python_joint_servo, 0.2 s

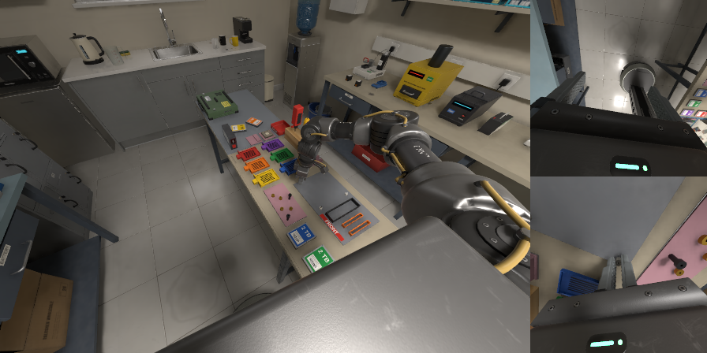R joints 75 44 -99 76 -68 -6 78, 542 -393 39, 0 0 -100, -71 71 0, 11. L joints -30 139 34 103 -72 39 136, 477 416 438, 0 0 -100, 0 -100 0, 110. Torso joints 870. Base. Camera 121 -30 702, 59 -25 -77, -39 -92 0
right.servo_j([1.304, 0.761, -1.727, 1.335, -1.194, -0.107, 1.353])
right.gripper.move(0.011)
left.servo_j([-0.516, 2.431, 0.590, 1.791, -1.265, 0.673, 2.371])
left.gripper.move(0.110)
torso.move(0.870)
base.move(0.000, 0.000, 0.000)

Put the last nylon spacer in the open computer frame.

right.servo_j([1.292, 0.756, -1.729, 1.322, -1.181, -0.110, 1.345])
right.gripper.move(0.007)
